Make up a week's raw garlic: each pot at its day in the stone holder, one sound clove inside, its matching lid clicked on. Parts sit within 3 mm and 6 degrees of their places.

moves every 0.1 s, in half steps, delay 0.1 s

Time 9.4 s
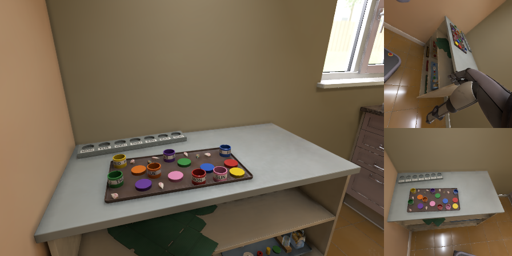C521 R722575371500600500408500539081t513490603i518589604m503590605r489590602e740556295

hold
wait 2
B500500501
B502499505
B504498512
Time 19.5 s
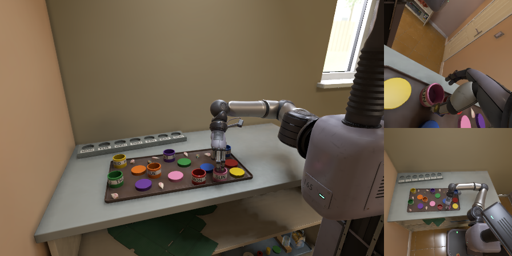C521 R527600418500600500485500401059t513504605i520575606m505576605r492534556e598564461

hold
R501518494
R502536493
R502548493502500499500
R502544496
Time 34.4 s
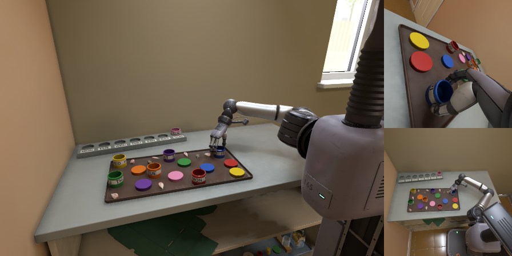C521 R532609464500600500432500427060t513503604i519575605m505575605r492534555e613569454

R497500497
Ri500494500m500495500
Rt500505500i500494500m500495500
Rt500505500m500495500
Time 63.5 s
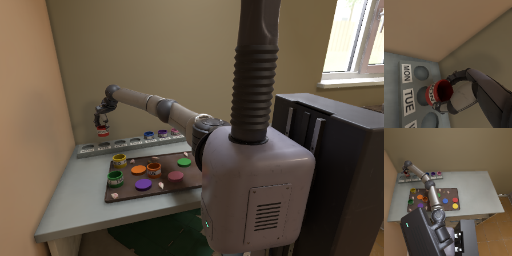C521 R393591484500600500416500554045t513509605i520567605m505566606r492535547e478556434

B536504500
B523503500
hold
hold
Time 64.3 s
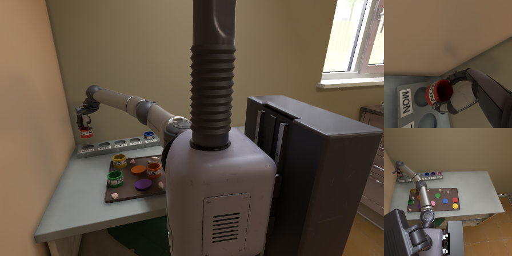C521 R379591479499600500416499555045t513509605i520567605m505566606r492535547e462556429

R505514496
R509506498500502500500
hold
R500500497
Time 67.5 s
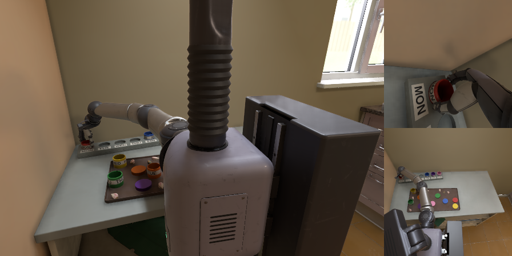C521 R378607478500600500417500555048t512509605i520569605m505568606r492535547e464560430

R503448495500498500500t500495500i500506500m500507500r500499504
R510434490500494500500i500504500
R527432476500482500500t501498500r500499506
R548440461500470500500r500500505
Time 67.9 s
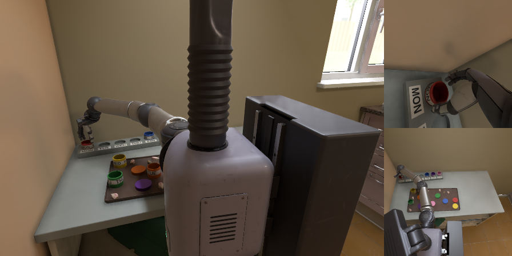C521 R379601478500600500416500554059t512504605i520575605m505575606r492534550e465559430

R563458448500458500500
R571476442500454500500
R573490440500452500500
R573496438500452500500
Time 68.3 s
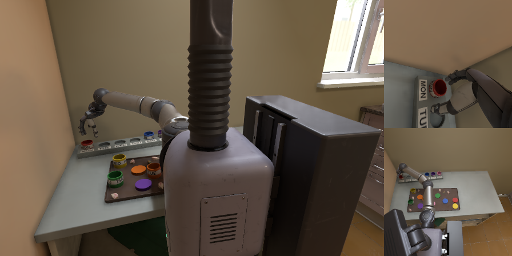C521 R387593471500600500407500537060t513503605i520575605m505576606r492534555e478557435

R573498438498452501500e586496507
R573500438497450500500e579494502
R573500438497450500500
R571500439499450498500
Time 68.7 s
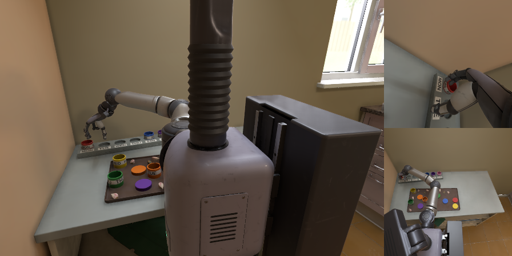C521 R399593461500600500401500510060t513503605i520575605m505576606r492534555e493557437

R571498439500452500500
R571498439499452498500
R571498439499452498500
R571500439499452498500
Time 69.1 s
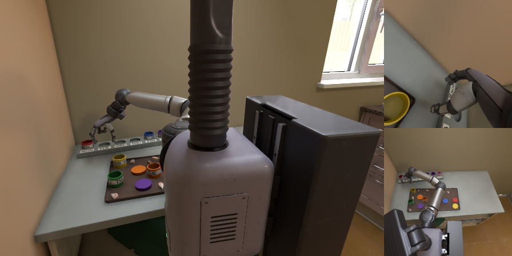C521 R411593452500600501402500482060t513503605i520575605m505576606r492534555e504557437

R571500439499452498500
R571500439500452500500
R571498439499452498500
R571498439499450498500
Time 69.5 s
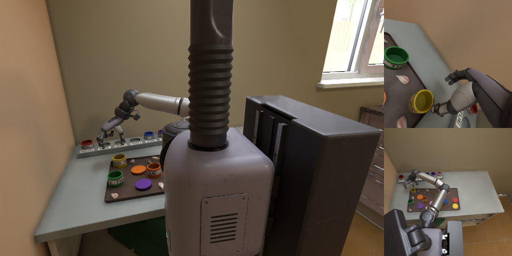C521 R423593442500600501410500456060t513503605i520575605m505576606r492534555e514559435

R570498437499450498500
R569500439499452498500
R570500440498452501500
R568500441500454500500
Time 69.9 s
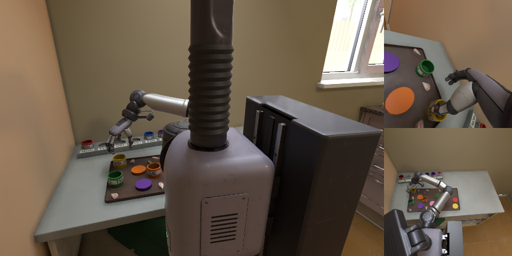C521 R435593432500600500426500433060t513503605i520575605m505576606r492534555e521561432

R564498445500456500500
R556498452499462498500
R542498463499470498500
R528500474499480498500
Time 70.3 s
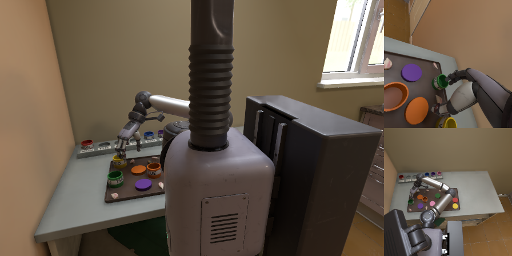C521 R446593423500600501445500416060t513503605i520575605m505576606r492534555e527563429

R516500485
hold
hold
hold
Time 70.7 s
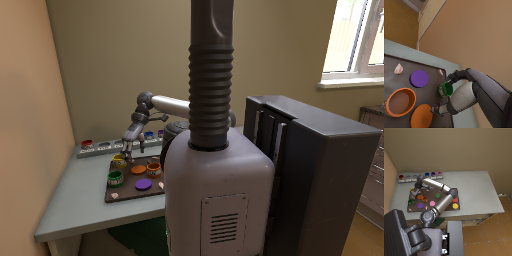C521 R450593420500600500452500412060t513503605i520575605m505576606r492534555e529563428

hold
hold
hold
R496500498
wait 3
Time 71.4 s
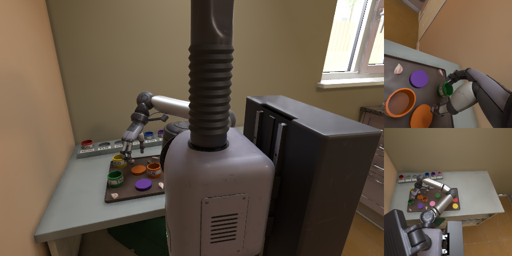C521 R450593420500600500452500412060t513503605i520575605m505576606r492534555e529563428

hold
B496499500
B484497500
B469495500
B460494500
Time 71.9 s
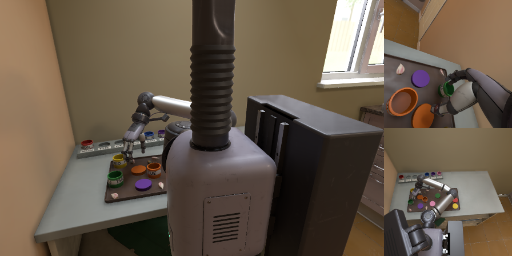C521 R452593421501600500453501412060t513503605i520575605m505576606r492534555e531563429

B464494499
B479496499
hold
hold
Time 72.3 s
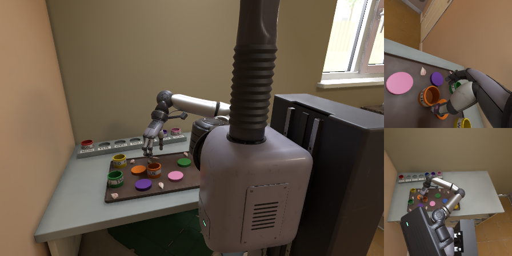C521 R467593426499600500452499412060t513503605i520575605m505576606r492534555e544563434

hold
hold
hold
hold
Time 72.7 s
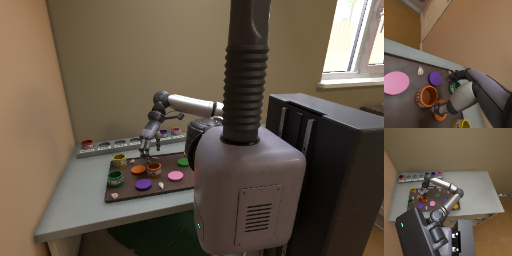C521 R465593426500600500452500412060t513503605i520575605m505576606r492534555e544563434

hold
R497508497
R497516497
R497528497
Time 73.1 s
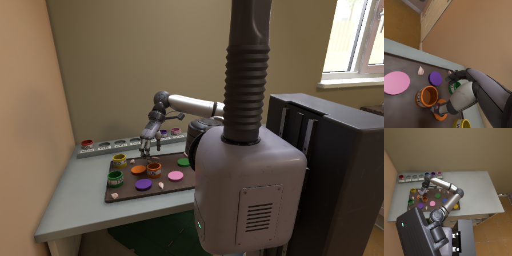C521 R465594426500600500452500412060t513503605i520575605m505576606r492534555e544563434

R496536495
R496536495
R497528497
R497516497
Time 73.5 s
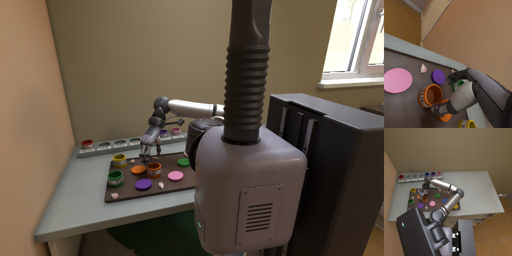C521 R464599425500600500452500412060t513503605i520575605m505576606r492534555e544564433

hold
R499502498
hold
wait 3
R500516497
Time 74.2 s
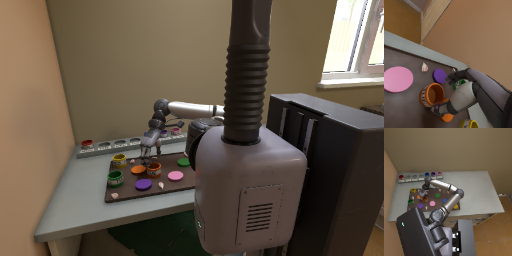C521 R464601425500600500452500412060t513503605i520575605m505576606r492534555e544564433

R500534497500498500500
R500546497
R499544498
R499530498
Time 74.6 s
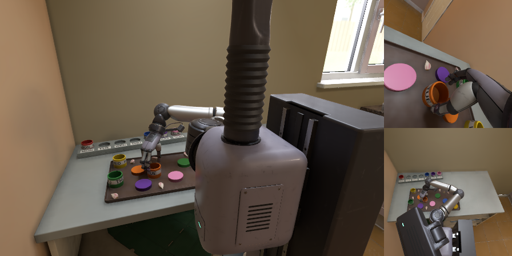C521 R464606425500600500453500412060t513503605i520575605m505576606r492534555e545565433

hold
hold
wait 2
Rt500504500i500495500m500495500
R500500497
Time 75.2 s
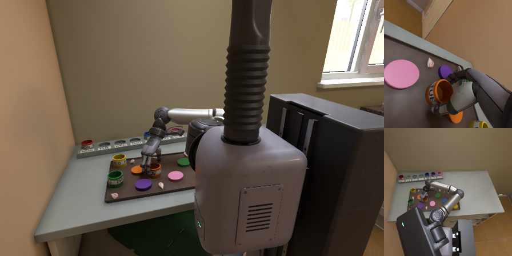C521 R464609425500600500453500412060t513503605i520575605m505576606r492534555e545565433

Ri500495500
Rt500504500i500495500m500495500
R499500498t500504500i500495500m500495500
Ri500495500m500495500
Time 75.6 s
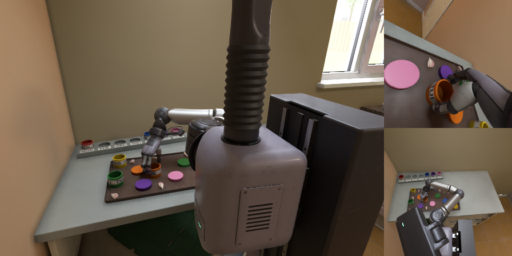C521 R464609425500600500453500412049t513508605i520569605m505570606r492534555e545565433

Rt500499500i499500500m500494500
Rm500499499
Rt500505500i500498500m500498499
R499498498t500511500i500495500m500497499r500500498
R497486497t501514499i500494499m500495499
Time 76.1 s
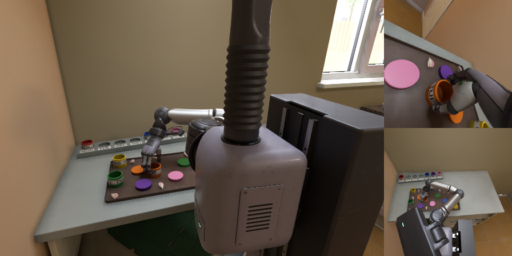C521 R464609425500600500453500412048t513507605i519568605m505566605r492534555e545565433

R497470497t501512499r500500498
R497446500500502500500i499493499m500494499r500500498
R491428505500506500500r500500498
R474422522500518500500r500500498
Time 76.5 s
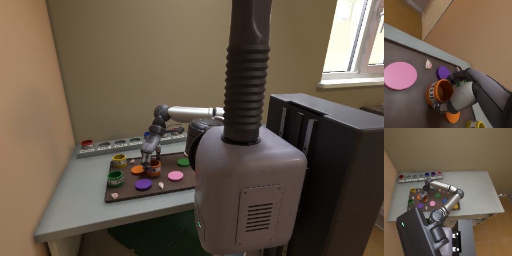C521 R464605425500600500453500412045t513509605i520567605m505566605r492534553e545565433

R454428538500530500500r500500498
R435448553500540500500
R424470559500546500500t500512499r500500498
R421486562500550500500
